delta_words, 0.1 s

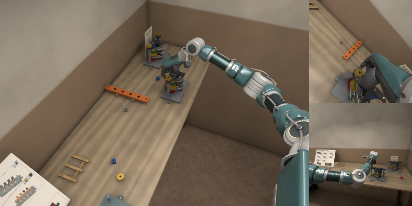R 74 771 879, -1 100 1, -97 -2 24, 10, tips 15 29 124, 16 65 126, 7 44 63, -10 42 57, -22 41 51. Base. Camera 924, 0 74 67, 100 0 0

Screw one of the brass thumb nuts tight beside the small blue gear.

R right 1 near 1 cw 3 close 10t503529488i505468486m500501500r500500500l500501500 B500500500
